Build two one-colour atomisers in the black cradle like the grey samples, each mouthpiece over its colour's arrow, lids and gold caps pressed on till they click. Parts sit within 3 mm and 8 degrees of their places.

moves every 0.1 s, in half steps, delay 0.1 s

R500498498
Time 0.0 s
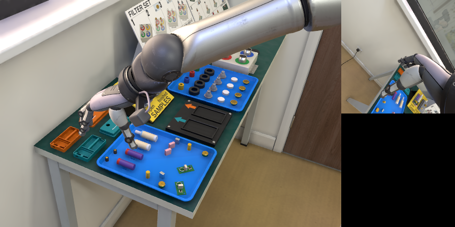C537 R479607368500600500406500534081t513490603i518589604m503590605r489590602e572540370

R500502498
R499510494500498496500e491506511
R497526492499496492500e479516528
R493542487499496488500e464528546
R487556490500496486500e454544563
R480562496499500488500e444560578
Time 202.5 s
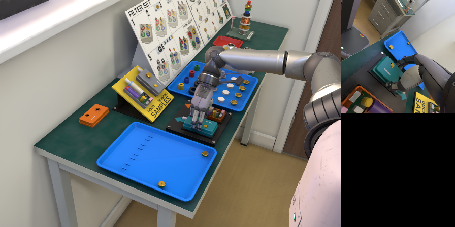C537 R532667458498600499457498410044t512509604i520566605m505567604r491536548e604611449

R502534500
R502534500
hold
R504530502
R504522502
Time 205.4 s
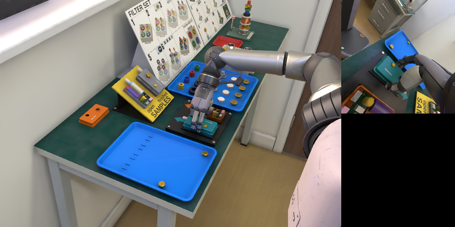C537 R533668458499600499457498410055t512505604i520572606m506572605r491535547e605611448

Rr500499505
hold
R500494498t500501500r500500502
R500490498
R500484498
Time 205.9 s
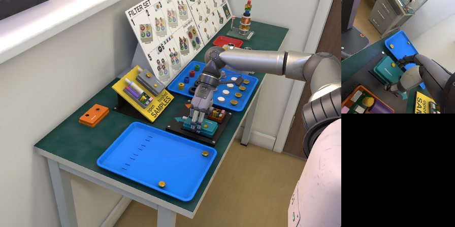C537 R533668458499600499457498410058t513503604i520574606m506575605r491533555e605611448

R500482498
R500486498
R498492498
hold
hold
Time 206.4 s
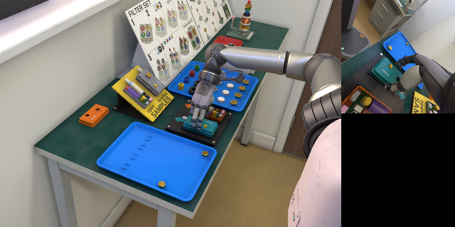C537 R533665458499600499457498410058t513504604i520574606m506575605r492533555e605612448

R500498498
R500498498
R500492498t500498500i500502499m500502500
R500480498
R492468497500504500500t500499500i500501500
R480464496500510500500
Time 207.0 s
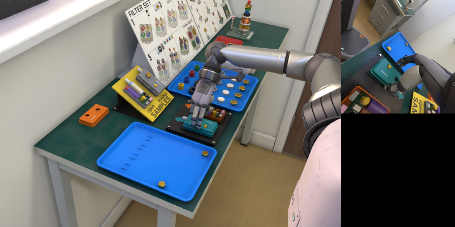C537 R533663458499600499457498410061t513503604i520576605m506576605r492533555e606612448

R455470493502522502500
R423482491502538502500
R390492491503556504500
R362496492503572504500
R343498497505582505500
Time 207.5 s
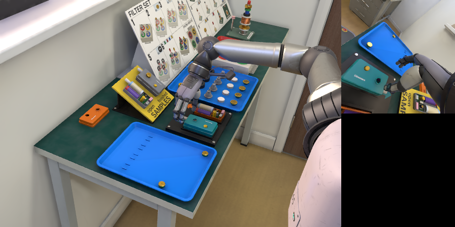C537 R518659457497600501435499424061t513503604i520576605m506576605r492533555e601608450

R335498502507588505500
R333502512507590505500
R334504520507590505500
R335510529509588505500
R336516537509588505500
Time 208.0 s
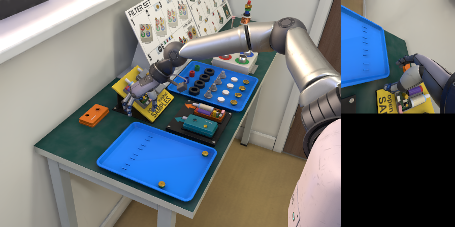C537 R484659460499600507402501478061t513503604i520576605m506576605r492533555e577590450

R342520542512584503500
R354522543510578503500
R379518536510562503500
R413514524508546503500
R446508514506528503500
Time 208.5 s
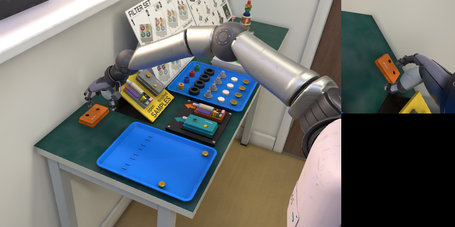C537 R452664470505599512407500536061t513503604i520576605m506576605r492533555e536591430

hold
hold
R498500500
hold
hold
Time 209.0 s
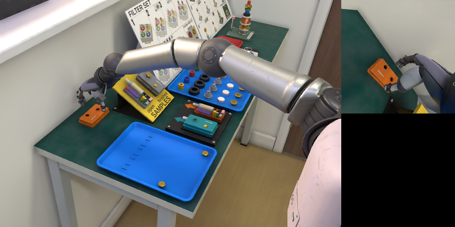C537 R449665471505599513409499542061t513503604i520576605m506576605r492533555e532596427

hold
R502518498
R502536498500498500500
R502542498
R502532498
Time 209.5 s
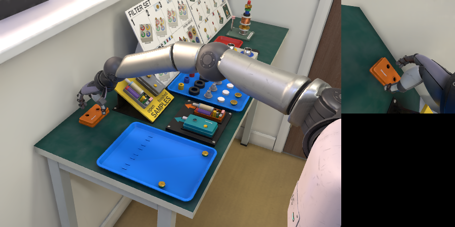C537 R449670471505599513409499541061t513503604i520576605m506576605r492533555e531600426

R502516498
hold
hold
hold
Rt500506500i500495500m500495500
hold
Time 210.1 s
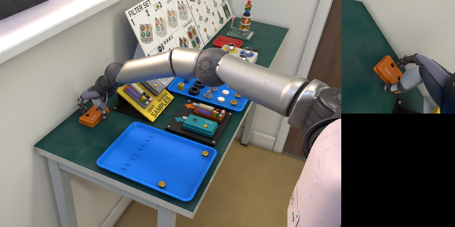C537 R449672471505599513409499541059t513504604i520575605m506576605r492533555e531602426

Rt500506500m500495500
Rt500505500i500495500m500495500
Rt500505500i500495500m500495500
Rt499500500i500495500m500495500
Rt500503500i500499500m500499500
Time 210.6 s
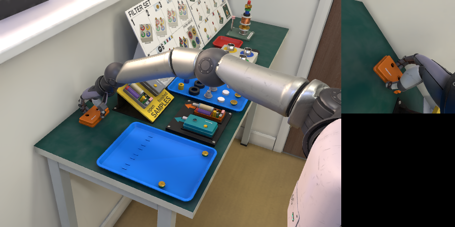C537 R449672471505599513409499541047t513509604i520569605m505569605r492533555e531602426

Rt501509500i500498500m500499500r500501499
Rt501511500m500498500r500500497
Rt501511499i500497499m500497499
Ri499495499m500495499r500500498
Rt501509499r500500498
Rr500500498
